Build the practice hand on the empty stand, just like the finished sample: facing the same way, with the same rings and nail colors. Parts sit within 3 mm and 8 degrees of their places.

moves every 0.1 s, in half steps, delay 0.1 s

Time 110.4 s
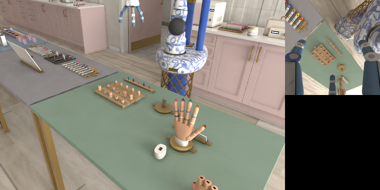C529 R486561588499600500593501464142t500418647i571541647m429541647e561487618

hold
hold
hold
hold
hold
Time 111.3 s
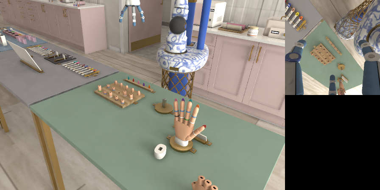C529 R489561584499600500593501464142t500418647i571541647m429541647e563487613

B523529500
B527534500
B531540500
B534544500
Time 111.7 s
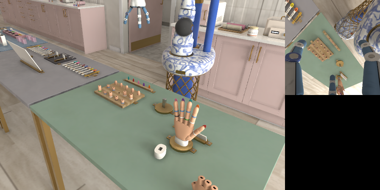C529 R498561568499600500593501464142t500418647i571541647m429541647e573487597

B537548500
B539551500
B542553501
B543554501
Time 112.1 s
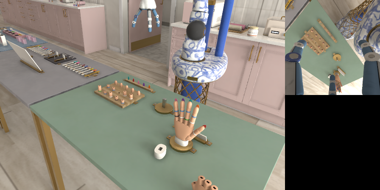C529 R513561544499600500593501464142t500418647i571541647m429541647e587487573

B543555500
B543555500
B542554500
B541552500
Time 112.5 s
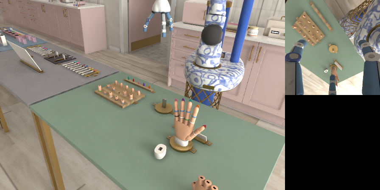C529 R529561517499600500593501464142t500418647i571541647m429541647e603487547

B538549500
B536546500
B533542500
B529538500
